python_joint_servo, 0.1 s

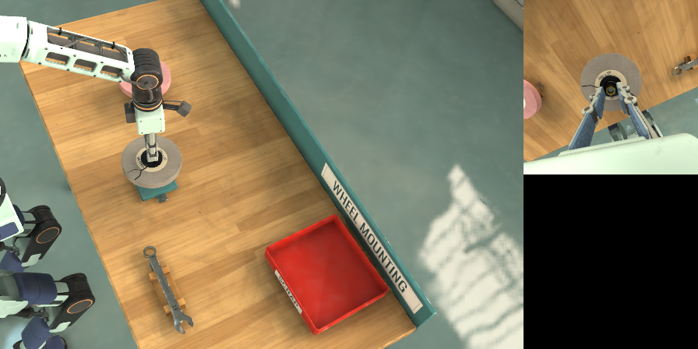R joints 9 11 -9 106 2 63 0, 440 -128 151, 1 0 -100, -32 -95 0, 28. Torso joints 283. Camera 108 -882 1324, 38 40 -83, 84 -53 13
arm.servo_j([0.157, 0.184, -0.166, 1.848, 0.036, 1.104, -0.006])
arm.gripper.move(0.028)
torso.move(0.283)

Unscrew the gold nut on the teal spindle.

arm.servo_j([0.113, 0.183, -0.219, 1.851, 0.053, 1.102, 0.478])
